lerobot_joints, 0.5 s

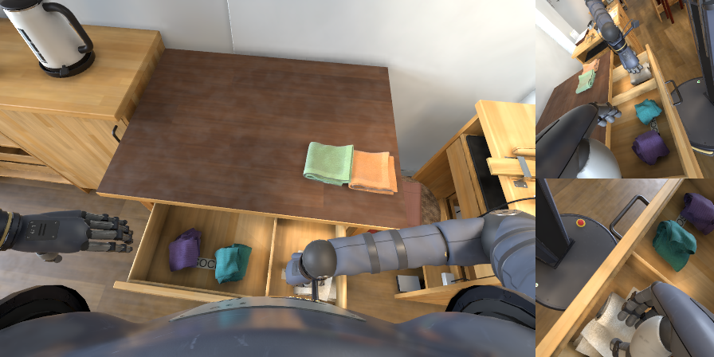R joints 35 35 -104 114 27 -71 12, 197 -119 754, -7 -54 -84, 11 83 -54, 24, tips 15 27 124, 21 66 125, 4 67 125, -12 67 122, -28 69 110. L joints 42 108 -86 128 126 -36 -93, 230 350 963, 0 0 -100, -18 98 0, 96, tips 15 22 118, 21 -115 119, 4 -115 120, -12 -116 116, -28 -113 96. Torso joints 805. Base. Head 0 62. Camera 114 0 1497, 47 0 -88, 0 -100 0
{"right_j1.pos": 35.3, "right_j2.pos": 34.9, "right_j3.pos": -103.6, "right_j4.pos": 114.3, "right_j5.pos": 27.4, "right_j6.pos": -70.8, "right_j7.pos": 12.1, "right_grip.pos": 25, "right_thumb_x.pos": 15.3, "right_thumb_y.pos": 27.3, "right_thumb_z.pos": 124.1, "right_index_x.pos": 21.0, "right_index_y.pos": 66.3, "right_index_z.pos": 124.8, "right_middle_x.pos": 3.9, "right_middle_y.pos": 66.6, "right_middle_z.pos": 125.1, "right_ring_x.pos": -12.4, "right_ring_y.pos": 67.1, "right_ring_z.pos": 121.5, "right_little_x.pos": -28.0, "right_little_y.pos": 69.0, "right_little_z.pos": 109.6, "left_j1.pos": 41.9, "left_j2.pos": 108.1, "left_j3.pos": -86.3, "left_j4.pos": 128.5, "left_j5.pos": 125.5, "left_j6.pos": -36.1, "left_j7.pos": -93.0, "left_grip.pos": 100, "left_thumb_x.pos": 15.4, "left_thumb_y.pos": 21.5, "left_thumb_z.pos": 117.7, "left_index_x.pos": 21.1, "left_index_y.pos": -114.7, "left_index_z.pos": 118.9, "left_middle_x.pos": 3.8, "left_middle_y.pos": -115.2, "left_middle_z.pos": 119.8, "left_ring_x.pos": -12.5, "left_ring_y.pos": -115.9, "left_ring_z.pos": 116.3, "left_little_x.pos": -28.1, "left_little_y.pos": -112.8, "left_little_z.pos": 96.0, "t1.pos": 804.6, "forward.pos": 0.0, "left.pos": 0.0, "turn_left.pos": 0.0, "pan.pos": 0.0, "tilt.pos": 62.0}

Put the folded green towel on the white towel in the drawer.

{"right_j1.pos": 42.7, "right_j2.pos": 39.5, "right_j3.pos": -100.1, "right_j4.pos": 124.8, "right_j5.pos": 34.9, "right_j6.pos": -73.3, "right_j7.pos": 11.0, "right_grip.pos": 35, "right_thumb_x.pos": 15.4, "right_thumb_y.pos": 22.5, "right_thumb_z.pos": 124.1, "right_index_x.pos": 21.0, "right_index_y.pos": 71.1, "right_index_z.pos": 124.8, "right_middle_x.pos": 3.9, "right_middle_y.pos": 71.3, "right_middle_z.pos": 125.1, "right_ring_x.pos": -12.4, "right_ring_y.pos": 71.8, "right_ring_z.pos": 121.5, "right_little_x.pos": -28.0, "right_little_y.pos": 73.8, "right_little_z.pos": 109.6, "left_j1.pos": 41.9, "left_j2.pos": 108.1, "left_j3.pos": -86.3, "left_j4.pos": 128.5, "left_j5.pos": 125.5, "left_j6.pos": -36.1, "left_j7.pos": -92.9, "left_grip.pos": 100, "left_thumb_x.pos": 15.4, "left_thumb_y.pos": 21.7, "left_thumb_z.pos": 117.6, "left_index_x.pos": 21.1, "left_index_y.pos": -114.2, "left_index_z.pos": 119.2, "left_middle_x.pos": 3.9, "left_middle_y.pos": -115.7, "left_middle_z.pos": 119.6, "left_ring_x.pos": -12.6, "left_ring_y.pos": -115.8, "left_ring_z.pos": 116.0, "left_little_x.pos": -28.2, "left_little_y.pos": -112.4, "left_little_z.pos": 96.3, "t1.pos": 804.4, "forward.pos": 0.0, "left.pos": 0.0, "turn_left.pos": 0.0, "pan.pos": 0.0, "tilt.pos": 62.0}
